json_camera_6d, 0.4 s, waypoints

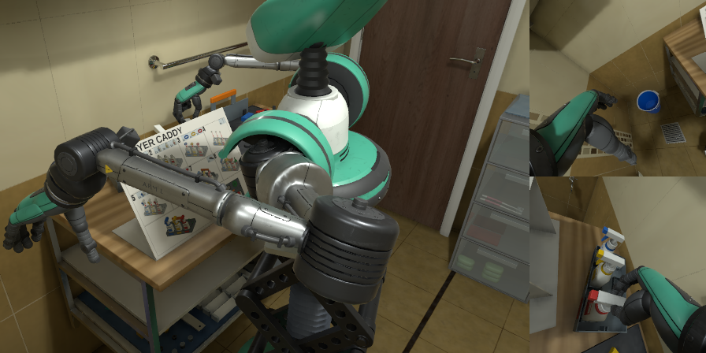R -255 -184 1475, -3 86 52, -97 10 -22, 13, tips 11 32 124, 24 58 125, 9 62 126, -10 43 56, -22 42 51. L -317 109 687, -4 86 51, 94 21 -28, 96, tips 15 12 123, 21 -106 124, 4 -106 125, -12 -107 122, -28 -104 102. Base. Camera 797, 4 -85 -52
{"right": {"position": [-0.255, -0.184, 1.475], "rotation": [0.244, 0.505, -0.828, -0.969, 0.105, -0.222], "gripper": 0.013, "thumb": [0.011, 0.032, 0.124], "index": [0.024, 0.058, 0.125], "middle": [0.009, 0.062, 0.126], "ring": [-0.010, 0.043, 0.056], "little": [-0.022, 0.042, 0.051]}, "left": {"position": [-0.317, 0.109, 0.687], "rotation": [0.346, -0.473, 0.810, 0.937, 0.207, -0.280], "gripper": 0.096, "thumb": [0.015, 0.012, 0.123], "index": [0.021, -0.106, 0.124], "middle": [0.004, -0.106, 0.125], "ring": [-0.012, -0.107, 0.122], "little": [-0.028, -0.104, 0.102]}, "base": [0.000, 0.000, 0.000]}

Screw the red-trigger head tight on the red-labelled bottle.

{"right": {"position": [-0.254, -0.185, 1.475], "rotation": [0.329, 0.494, -0.804, -0.944, 0.146, -0.296], "gripper": 0.000, "thumb": [0.024, 0.067, 0.107], "index": [0.020, 0.042, 0.118], "middle": [0.005, 0.043, 0.117], "ring": [-0.010, 0.044, 0.056], "little": [-0.022, 0.042, 0.051]}, "left": {"position": [-0.317, 0.109, 0.687], "rotation": [0.346, -0.472, 0.810, 0.937, 0.207, -0.280], "gripper": 0.096, "thumb": [0.015, 0.012, 0.123], "index": [0.021, -0.106, 0.124], "middle": [0.004, -0.106, 0.125], "ring": [-0.012, -0.107, 0.122], "little": [-0.028, -0.104, 0.102]}, "base": [0.000, 0.000, 0.000]}
